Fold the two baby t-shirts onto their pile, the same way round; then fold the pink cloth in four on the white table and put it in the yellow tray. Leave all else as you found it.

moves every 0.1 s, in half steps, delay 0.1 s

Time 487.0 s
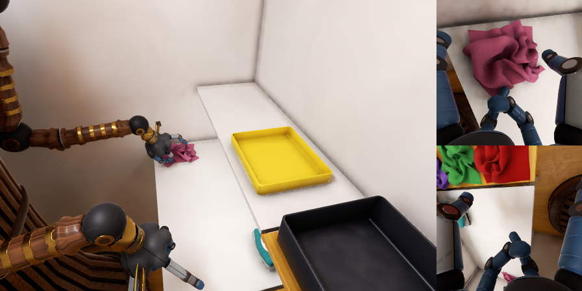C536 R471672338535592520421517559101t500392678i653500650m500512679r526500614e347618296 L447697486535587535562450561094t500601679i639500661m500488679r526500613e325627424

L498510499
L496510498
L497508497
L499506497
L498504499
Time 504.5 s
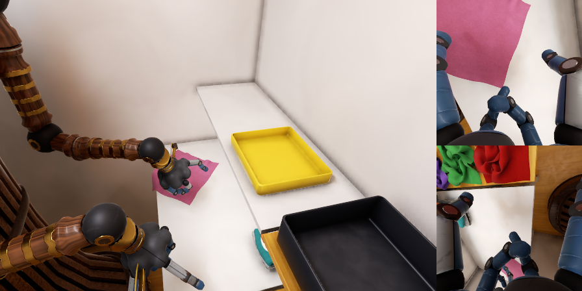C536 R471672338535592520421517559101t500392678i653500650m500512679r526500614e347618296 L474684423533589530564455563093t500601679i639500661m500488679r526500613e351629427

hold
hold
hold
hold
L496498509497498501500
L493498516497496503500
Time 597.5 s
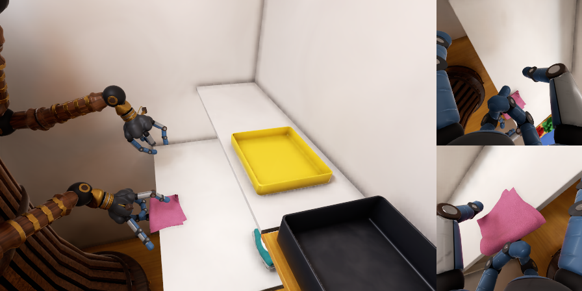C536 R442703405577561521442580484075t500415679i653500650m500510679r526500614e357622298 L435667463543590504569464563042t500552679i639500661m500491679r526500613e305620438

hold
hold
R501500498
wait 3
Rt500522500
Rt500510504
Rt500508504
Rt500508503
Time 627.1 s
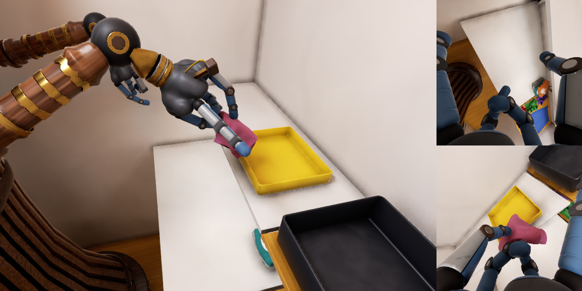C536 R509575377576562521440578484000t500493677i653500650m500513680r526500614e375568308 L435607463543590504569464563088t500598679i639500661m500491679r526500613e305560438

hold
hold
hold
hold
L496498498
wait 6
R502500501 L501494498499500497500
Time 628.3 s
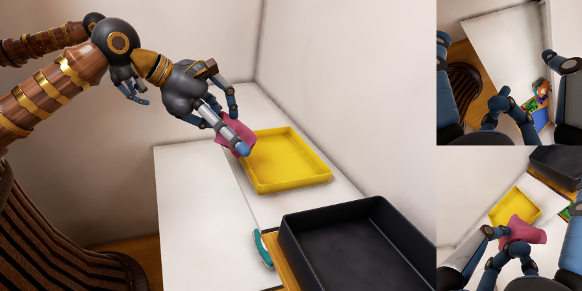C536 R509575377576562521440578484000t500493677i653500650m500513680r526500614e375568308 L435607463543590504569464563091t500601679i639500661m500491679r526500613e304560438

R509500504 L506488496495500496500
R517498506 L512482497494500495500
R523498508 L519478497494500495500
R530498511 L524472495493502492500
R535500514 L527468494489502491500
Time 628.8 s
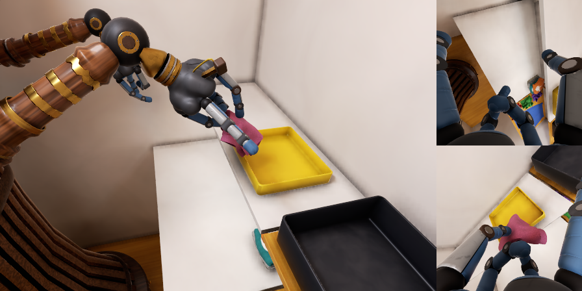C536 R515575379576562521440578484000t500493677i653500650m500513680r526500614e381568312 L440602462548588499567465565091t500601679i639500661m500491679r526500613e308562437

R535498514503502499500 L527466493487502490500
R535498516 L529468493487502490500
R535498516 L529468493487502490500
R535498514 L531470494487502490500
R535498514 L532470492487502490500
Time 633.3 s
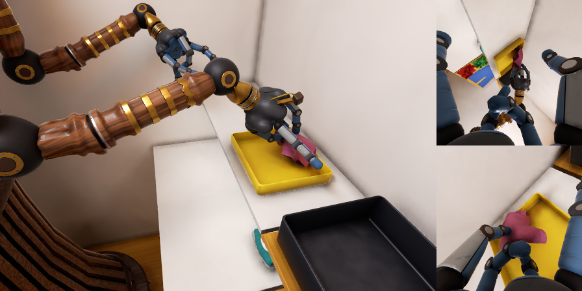C536 R555597395574564521437577487000t500493677i653500650m500513680r526500614e412566331 L484574452569549447567486573091t500601679i639500661m500491679r526500613e350569436

R479516497498500504500
R481518498498500505500
R483518499498500505500
R483518499498500505500
R483518499499500506500
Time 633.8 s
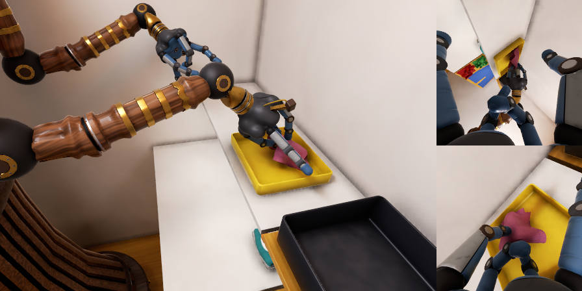C536 R550602395571567519434574485000t500493677i653500650m500513680r526500614e410567330 L484574452569549447567486573091t500601679i639500661m500491679r526500613e350569436

R486516498499500506500
R488512497499500506500
R492508499
R494506499498500504500
hold
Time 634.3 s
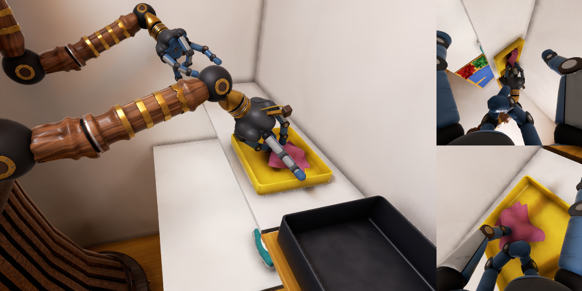C536 R548606394568571519431570485000t500493677i653500650m500513680r526500614e409567330 L484574452569549447567486573091t500601679i639500661m500491679r526500613e350569436

hold
hold
hold
R499498497
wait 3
R496500498499500502500
R495504498498500504500
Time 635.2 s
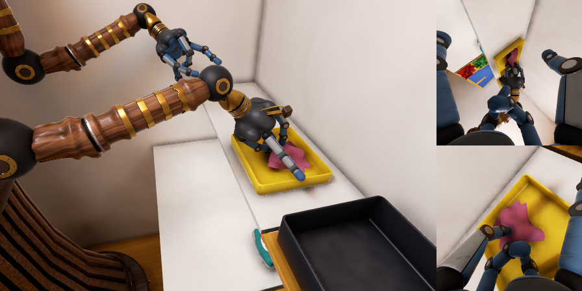C536 R548606394567572518430570484000t500493677i653500650m500513680r526500614e410567330 L484574452569549447567486573091t500601679i639500661m500491679r526500613e350569436

R494506499499500506500
R494508499499500508500
R493512497497500512500
R493514497496500514500
R495512498496500514500
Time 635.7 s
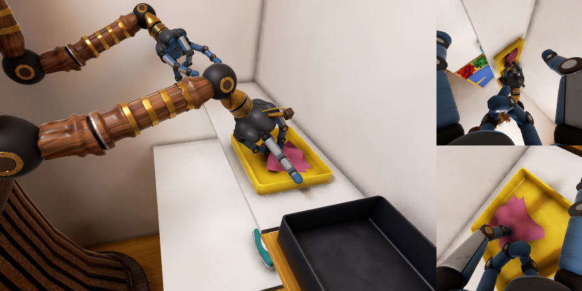C536 R546610394561578517424563483000t500493677i653500650m500513680r526500614e413566331 L484574452569549447567486573091t500601679i639500661m500491679r526500613e350569436

R496510498496500514500
R496510498495500515500
R496508498495500515500
R496504498497500512500
R496504498498500510500
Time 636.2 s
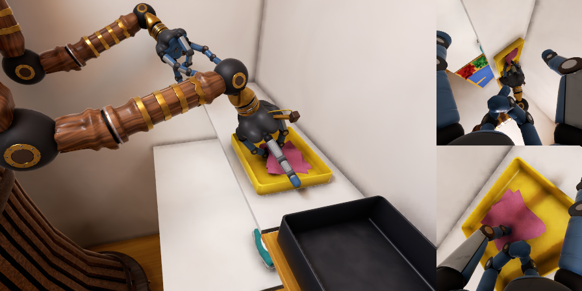C536 R545613394550585514417552481000t500493677i653500650m500513680r526500614e418564334 L484574452569549447567486573091t500601679i639500661m500491679r526500613e350569436

R498502499499500508500
R498500499499500506500
hold
hold
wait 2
Rt500490502
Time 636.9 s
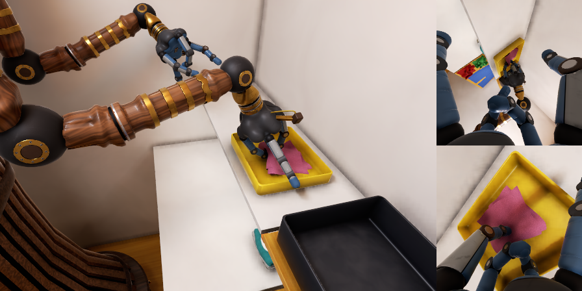C536 R545614394546588513415548480000t500493677i653500650m500513680r526500614e421563336 L484574452569549447567486573091t500601679i639500661m500491679r526500613e350569436

hold
Rt500490502
Rt500487504
Rt500486504
Rt500485504
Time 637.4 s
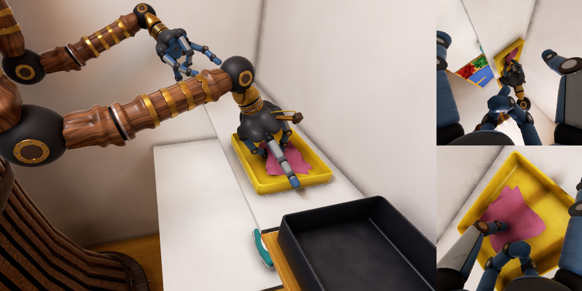C536 R545614394546588513415548480016t500475681i653500650m500510679r526500614e421563336 L484574452569549447567486573091t500601679i639500661m500491679r526500613e350569436

Rt500485503
Rt500485502
Rt500485502
Rt500485501
Rt500484501
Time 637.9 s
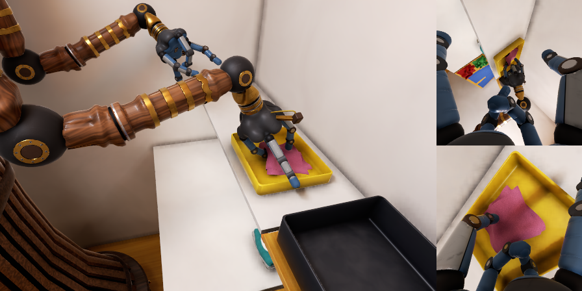C536 R545614394546588513415548480037t500453685i653500650m500510679r526500614e421563336 L484574452569549447567486573091t500601679i639500661m500491679r526500613e350569436

Rt500485500
Rt500485499
Rt500484499
Rt500481498
Rt500481498
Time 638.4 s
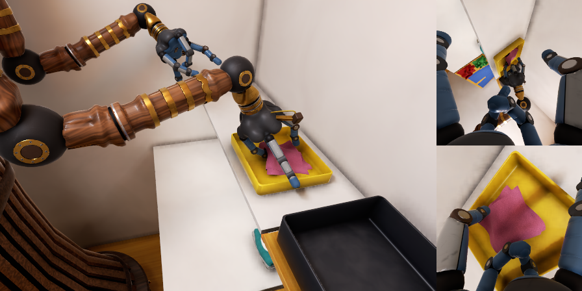C536 R545614394546588513415548480066t500424685i653500650m500510679r526500614e421563336 L484574452569549447567486573091t500601679i639500661m500491679r526500613e350569436

Rt500482497
Rt500484496
Rt500487496
hold
hold
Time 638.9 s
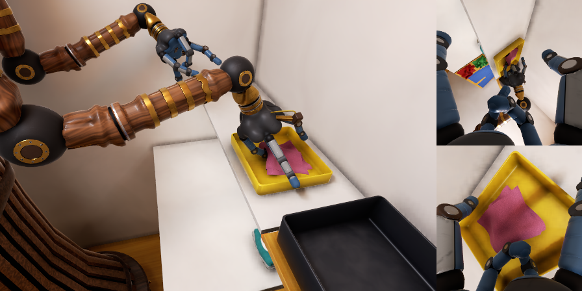C536 R545614394546588513415548480090t500400679i653500650m500510679r526500614e421563336 L484574452569549447567486573091t500601679i639500661m500491679r526500613e350569436

R497500497498500504500
R495500498498500505500
R493500497498500510500
R491502496496500514500
R489502495494500517500
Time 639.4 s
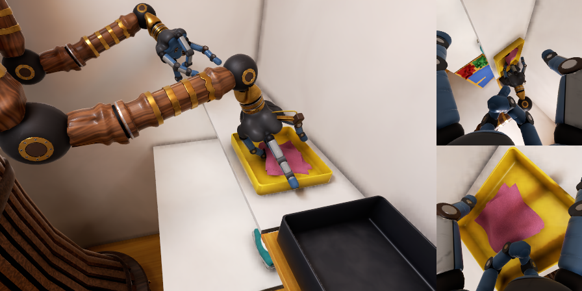C536 R544614394541590511412543480091t500399679i653500650m500510679r526500614e422563336 L484574452569549447567486573091t500601679i639500661m500491679r526500613e350569436

R486502496495500520500
R487500494495502522500
R487500494494502524500
R488498497495502522500
R486498496495502522500
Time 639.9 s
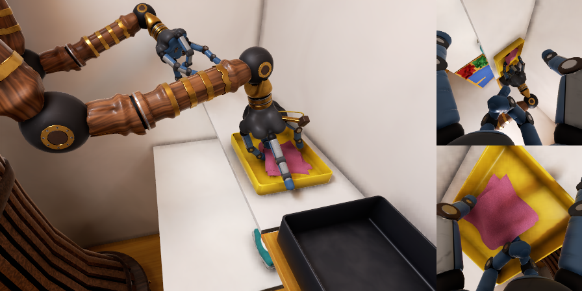C536 R540615393524597506405524479091t500399679i653500650m500510679r526500614e430559340 L484574452569549447567486573091t500601679i639500661m500491679r526500613e350569436

R487498494495502520500
R487498494497502516500
R489498495497502512500
R493496497499502508500
hold
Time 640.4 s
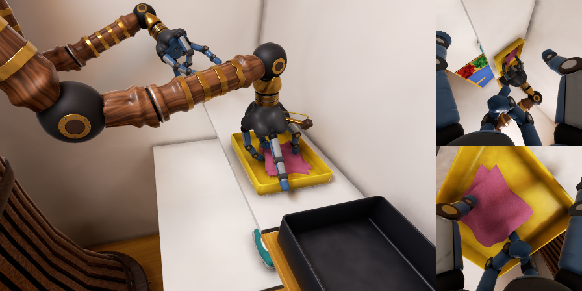C536 R537615392509600503402509481091t500399679i653500650m500510679r526500614e437555344 L484574452569549447567486573091t500601679i639500661m500491679r526500613e350569436

R496498498499500502500
R496498498
hold
hold
R495496498
R493492497497500501500
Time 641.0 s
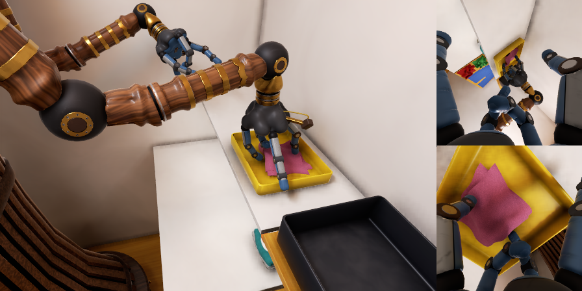C536 R537615392508600502402508481091t500399679i653500650m500510679r526500614e438555344 L484574452569549447567486573091t500601679i639500661m500491679r526500613e350569436

R491486496
R490480498497500501500
R492474499495500502500
R497470501493500501500
R500468504492500499500
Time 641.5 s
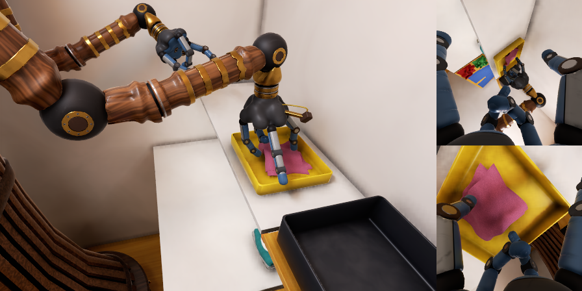C536 R535609392507600498402506480091t500399679i653500650m500510679r526500614e438555345 L484574452569549447567486573091t500601679i639500661m500491679r526500613e350569436

R502470510492500499500
R508476512492500499500
R515484516491500500500
R518490515493500501500
R517494512496500500500
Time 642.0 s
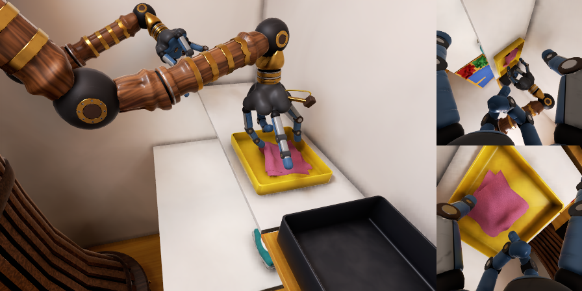C536 R539604395507599490402505480091t500399679i653500650m500510679r526500614e444550350 L484574452569549447567486573091t500601679i639500661m500491679r526500613e350569436

R512496508
R506496505500500500500
R502498501500500500500
hold
R497498497
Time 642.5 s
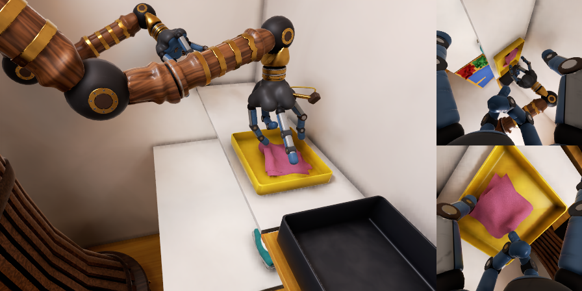C536 R541604397507599489402505480091t500399679i653500650m500510679r526500614e446548351 L484574452569549447567486573091t500601679i639500661m500491679r526500613e350569436

hold
hold
R499500497
R501504498
R502506496
R502510496
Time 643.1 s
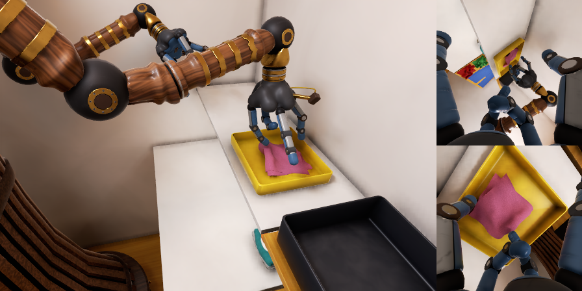C536 R541605397507599489402505480091t500399679i653500650m500510679r526500614e446548351 L484574452569549447567486573091t500601679i639500661m500491679r526500613e350569436

R500514496
R500516496
R500516496
R500516496
R499516497
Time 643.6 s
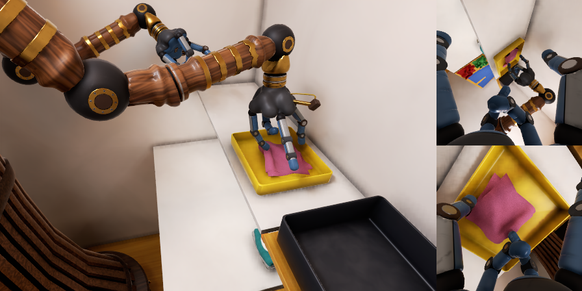C536 R542609396507599489402505480091t500399679i653500650m500510679r526500614e447548351 L484574452569549447567486573091t500601679i639500661m500491679r526500613e350569436

R498516499
R498516499
R496516498
R496514498
R499512497
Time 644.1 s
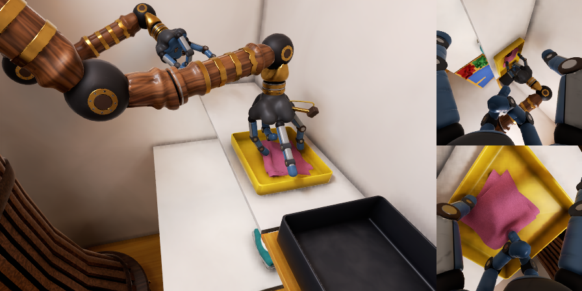C536 R542614396507599489402505480091t500399679i653500650m500510679r526500614e446548351 L484574452569549447567486573091t500601679i639500661m500491679r526500613e350569436

R499508497
R497504497
R496502498
hold
hold
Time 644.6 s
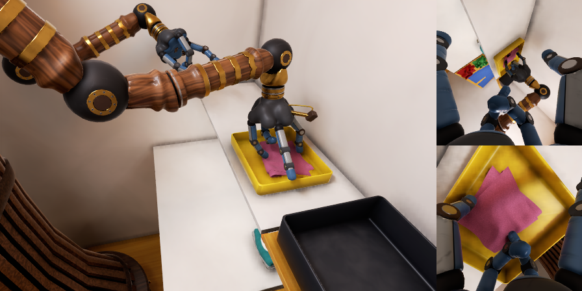C536 R542616396507599489402505480091t500399679i653500650m500509678r526500614e446549350 L484574452569549447567486573091t500601679i639500661m500491679r526500613e350569436

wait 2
R499494497
R499488497
R496482498
R496478498
R496472498
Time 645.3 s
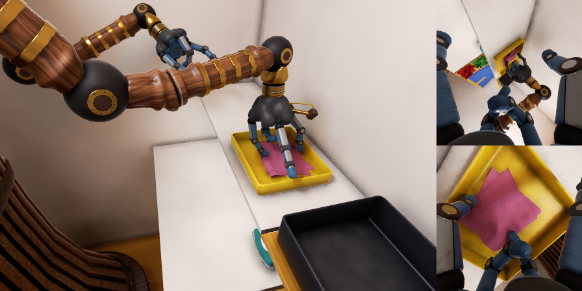C536 R542614396507599489402505480091t500399679i653500650m500509678r526500614e446549350 L484574452569549447567486573091t500601679i639500661m500491679r526500613e350569436

R497468497
R495468496
R494468495501500498500
R494468493503500497500
R493468490503500497500
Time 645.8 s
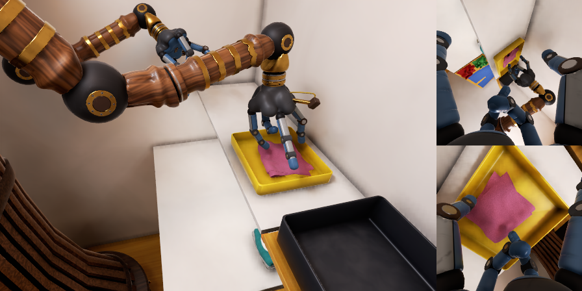C536 R541605396509599490402506480091t500399679i653500650m500509678r526500614e445550349 L484574452569549446567487573091t500601679i639500661m500491679r526500613e350569436

R491472491503500497500
R493478492503500497500
R494484493
R496488494501500498500
R497494497
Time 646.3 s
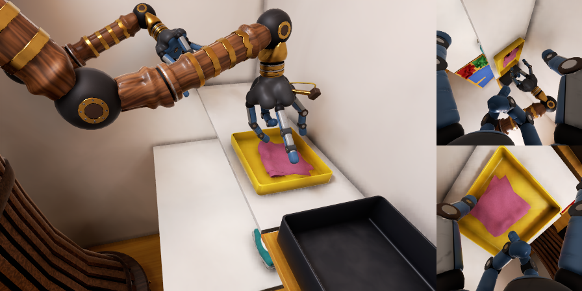C536 R540599394511599493402509480091t500399679i653500650m500509678r526500614e443551348 L484574452569549446567486573091t500601679i639500661m500491679r526500613e350569436

hold
hold
R494490495503500499500t500544501i493500507m500534502r459500557e496502505 L494498499502500501500t500473500i438500519m500462505r467500544
R488480492506500496500t500538501m500548502r381500571 L488500501504498502500t500480500i444500519m500430500r411500565
R481472489510502493500t500523498i494500506m500546500r339500535 L482502501504498502500t500492499i460500511m500434499r396500555
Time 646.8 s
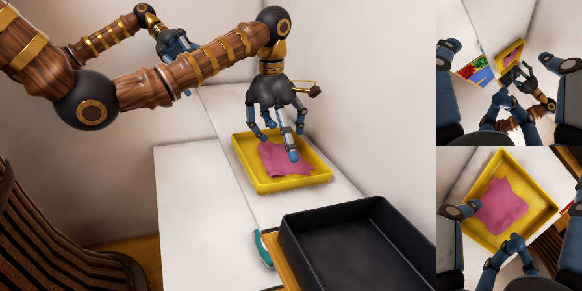C536 R539598394512599495403511480081t500424682i650500654m500524680r510500649e442552348 L484575452568550447567486573094t500586680i609500675m500473682r513500639e350569436

R476466485510502492500t500496498m500537499 L478502501506498501500t500510499i495500501m500456497r420500524
R467460481511502490500t500487499m500528498r436500475 L472504505510496502500t500516500i509500500m500469497r449500502
R462458478513502486500t500484500m500524499 L468506508511496505500t500516500i515500499m500476498r468500498
R453464472514504484500t500483499m500521499r490500492 L464508508511496505500t500515501i517500500m500478499r475500499
R448474470511504485500t500482500m500519500r493500494 L462510507514496504500t500512500i514500499m500484499r483500499
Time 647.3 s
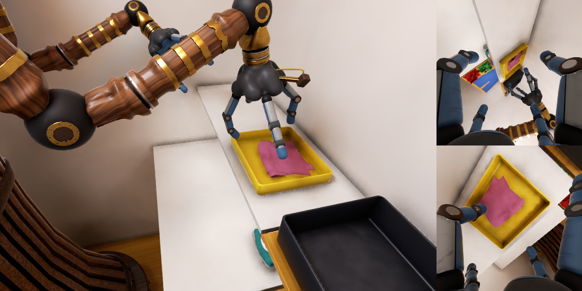C536 R530587389525597507404525485145t500417679i646500657m500582679r359500662e428560339 L476577454569557454565482574184t500602679i602500679m500399679r399500679e342569436

R444482468508504486500t500484500m500518500 L462512507515498505500i508500500
R444486468507504485500t500484500m500518500 L464510506515498505500t500504499m500497500
R445490466504504486500t500487500m500516499 L467512505514496504500
R445492466503504488500r499500499 L469512506514496504500
R443492466503504488500t500495500 L470512504514496504500t500499500
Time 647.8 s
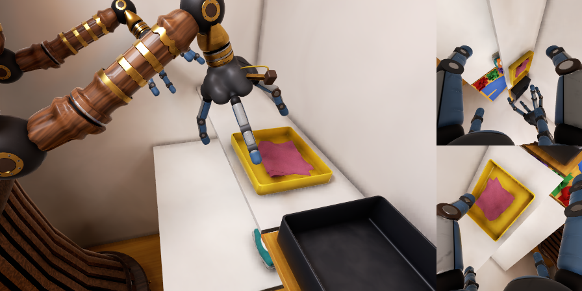C536 R516583380538592511408539490196t500393679i646500658m500609678r354500658e409567328 L467580457568565465563474573195t500611678i610500679m500390679r390500679e331568436

R443494466504502486500t500496499 L468512503515496505500
R443496466504502486500t500498500 L466512502515496507500
R444498464505504489500 L463514503515496507500
R444502464506504487500 L464516501515496507500
R444506464506504487500t500501500 L464518501515496507500
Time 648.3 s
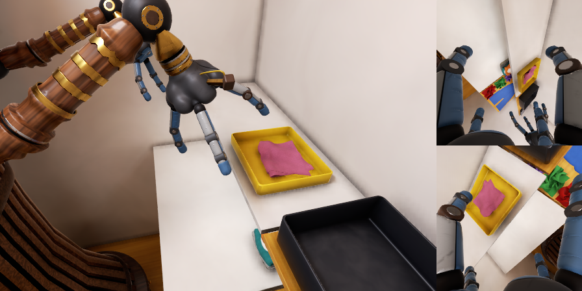C536 R501582371549586514414550495196t500390679i646500658m500610678r355500659e386569316 L457585459565573477562468572195t500609679i610500679m500390679r390500679e321566436

R443510466506504487500 L464520501514496508500
R445516466506504487500 L462520501514496508500
R447520467506504487500 L462520501516498509500
R449520468506504487500 L464520501516498509500
R453520472505504489500 L470518499512498508500
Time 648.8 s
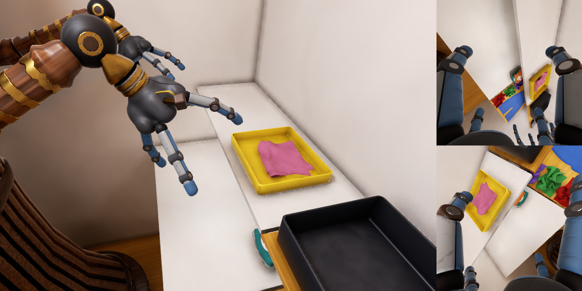C536 R487586363560579516420560501196t500390679i646500658m500610678r355500659e361564301 L448591460559580489563463569195t500609679i610500679m500390679r390500679e311563436

R462520476504502491500 L472516498510498507500
R472516483505500494500 L480512500506498505500
R480510486502500495500 L487508499505498504500
L494504499504500502500
R496502498
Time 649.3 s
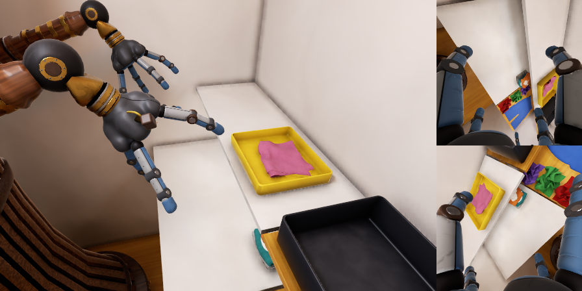C536 R481589359564575518424565504196t500390679i646500658m500610678r355500659e349558293 L443594460556583495563461567195t500609679i610500679m500390679r390500679e306561436

R498500499
hold
hold
hold
hold
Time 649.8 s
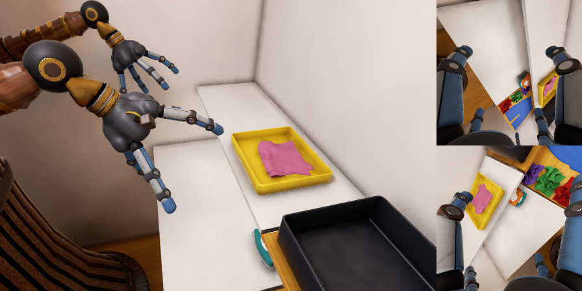C536 R481589359564575518424565504196t500390679i646500658m500610678r355500659e349558293 L443594460556583495563461567195t500609679i610500679m500390679r390500679e306561436

hold
hold
hold
hold
hold
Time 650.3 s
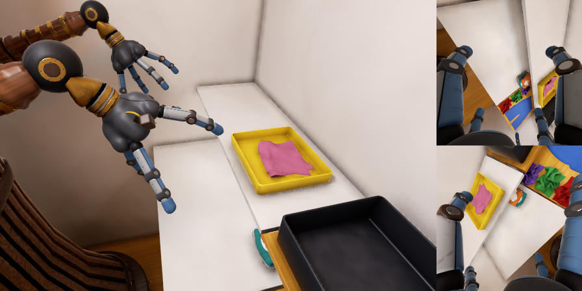C536 R481589359564575518424565504196t500390679i646500658m500610678r355500659e349558293 L443594460556583495563461567195t500609679i610500679m500390679r390500679e306561436

done
